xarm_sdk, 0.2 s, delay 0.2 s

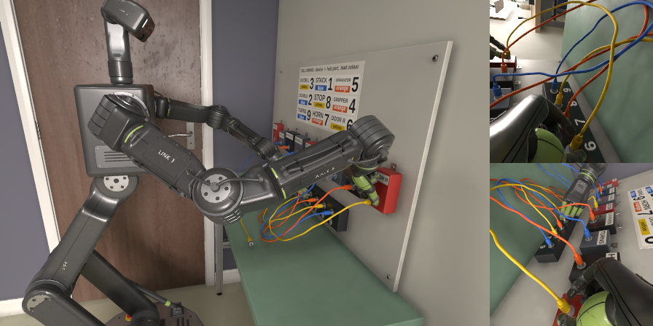R 622 -373 232, 55 -5 -83, 9 100 -1, 12, tips 15 28 124, 15 66 125, 6 43 74, -10 40 66, -22 39 63. L 616 -44 103, 69 0 -72, 0 100 0, 12, tips 15 -28 125, 15 -66 125, 6 -44 74, -10 -40 66, -22 -39 60. Base. Camera 176 -890 497, 23 93 -29, 97 -24 2
right.set_servo_cartesian([622.0, -373.1, 231.8, -179.6, 33.5, 175.3])
right.set_gripper_position(103)
right.move_thumb(15.2, 27.8, 124.3)
right.move_index(15.1, 65.9, 125.4)
right.move_middle(6.3, 43.1, 73.8)
right.move_ring(-9.7, 40.0, 66.4)
right.move_little(-22.1, 39.1, 62.7)
left.set_servo_cartesian([615.9, -44.3, 102.8, 179.8, 44.0, 179.8])
left.set_gripper_position(104)
left.move_thumb(15.5, -28.1, 124.5)
left.move_index(15.0, -65.7, 125.1)
left.move_middle(5.9, -44.0, 74.1)
left.move_ring(-9.8, -40.4, 66.0)
left.move_little(-21.7, -39.5, 59.5)
base.move(0.0, 0.0, 0.0)

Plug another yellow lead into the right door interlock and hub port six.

right.set_servo_cartesian([623.9, -371.8, 230.8, -179.3, 32.8, 175.4])
right.set_gripper_position(100)
right.move_thumb(15.0, 28.0, 124.2)
right.move_index(14.9, 65.5, 125.3)
right.move_middle(6.2, 43.3, 74.0)
right.move_ring(-9.8, 39.8, 66.2)
right.move_little(-22.2, 40.5, 61.5)
left.set_servo_cartesian([616.2, -44.8, 101.8, 179.8, 44.2, 180.0])
left.set_gripper_position(92)
left.move_thumb(14.9, -31.0, 124.5)
left.move_index(14.9, -63.8, 125.1)
left.move_middle(5.8, -43.9, 74.1)
left.move_ring(-9.8, -40.4, 66.6)
left.move_little(-21.4, -39.6, 58.9)
base.move(0.1, 0.0, 0.0)
